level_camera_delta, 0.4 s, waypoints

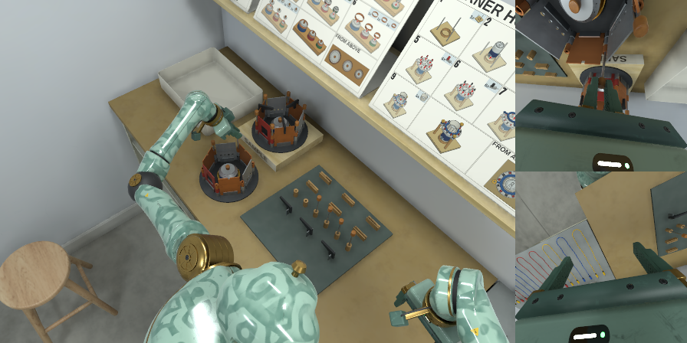R 313 846 224, 0 100 0, -45 0 90, 110. L -84 1020 907, 50 84 21, -37 -1 93, 13. Base. Camera 1169, -1 81 59, 100 1 0

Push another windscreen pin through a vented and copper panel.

R500500500 L500525499500500500488 B500500500
